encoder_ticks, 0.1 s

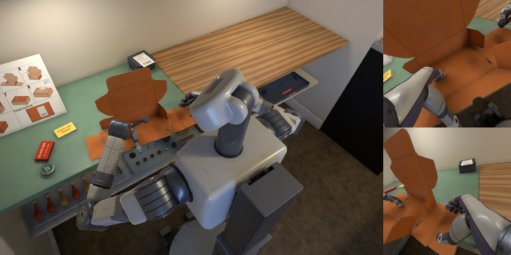R joints 13 53 -22 111 77 -43 36, 514 -181 904, -4 77 -64, 100 5 0, 67, tips 15 6 124, 21 88 125, 4 88 125, -12 88 122, -28 90 109. L joints 31 33 -36 117 41 -88 43, 489 109 880, -19 -21 -96, -97 20 15, 96, tips 13 26 117, 21 -105 124, 4 -106 126, -12 -105 122, -28 -104 103. Torso joints 683. Base. Camera -242 343 1873, 51 -38 -77, -57 -82 3
2201,2646,1800,3313,2928,1558,2462,67,15,6,124,21,88,125,4,88,125,-12,88,122,-28,90,109,2402,2420,1641,3382,2518,1049,2533,96,13,26,117,21,-105,124,4,-106,126,-12,-105,122,-28,-104,103,683,0,0,2048

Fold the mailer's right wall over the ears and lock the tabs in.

2208,2641,1796,3306,2929,1554,2460,68,15,6,124,21,88,126,4,88,125,-12,88,122,-27,90,109,2400,2413,1634,3351,2528,1049,2526,96,12,30,115,21,-106,124,5,-108,125,-12,-107,122,-28,-105,102,682,0,0,2048
